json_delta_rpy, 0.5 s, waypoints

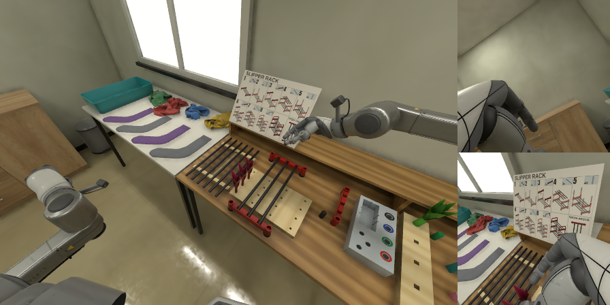R 629 -74 342, -16 75 -65, 97 1 -22, 14, tips 15 29 134, 16 72 136, 7 47 80, -11 44 71. L 353 637 261, 34 64 -68, -15 -68 -72, 14, tips 15 -29 134, 17 -72 135, 7 -47 80, -11 -44 71. Base. Camera 134 19 712, 71 16 -69, 22 -98 0

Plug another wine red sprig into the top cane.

{"right": {"position": {"x": 50.1, "y": 45.5, "z": -185.6}, "rotation": {"roll": -12.1, "pitch": -10.1, "yaw": 5.2}, "thumb": {"thumb_x": 0.3, "thumb_y": -0.1, "thumb_z": 0.0}, "index": {"index_x": -0.1, "index_y": -0.8, "index_z": 0.0}, "middle": {"middle_x": -0.1, "middle_y": 0.4, "middle_z": -0.6}, "ring": {"ring_x": 0.0, "ring_y": -0.1, "ring_z": -0.6}}, "left": {"position": {"x": 0.1, "y": 0.3, "z": -0.3}, "grip": 0.13, "thumb": {"thumb_x": 0.1, "thumb_y": 0.1, "thumb_z": 0.0}, "index": {"index_x": 0.3, "index_y": 0.1, "index_z": 0.2}, "middle": {"middle_x": -0.1, "middle_y": -0.1, "middle_z": 0.2}, "ring": {"ring_x": 0.0, "ring_y": 0.7, "ring_z": -0.5}}, "base": {"forward": 0.0, "left": -0.1, "turn_left": 0.0}}
